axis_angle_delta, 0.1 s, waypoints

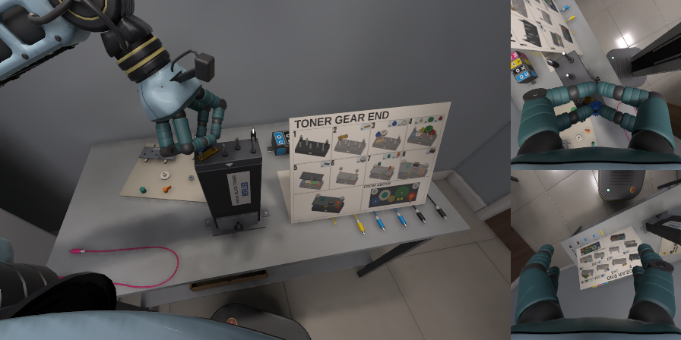R 362 -250 496, 0 0 -100, 0 100 0, 112, tips 19 -66 131, 19 66 131, -19 66 131, -19 -66 131. L 352 154 334, -5 -47 -88, -100 10 0, 0, tips 19 7 108, 19 -7 108, -19 -12 109, -19 12 109. Base. Camera 125 19 599, 59 15 -79, 25 -97 0

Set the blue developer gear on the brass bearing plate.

right position: 0.0 0.0 0.0; rotation: 0.11 -0.99 0.02 0.1
left position: 0.0 0.1 -0.6; rotation: 0.22 -0.01 0.97 0.9; thumb: 0.0 0.0 -0.1; index: 0.0 0.0 0.0; middle: 0.0 0.2 -0.1; ring: 0.0 -0.2 -0.1
base: 0.0 0.0 0.0
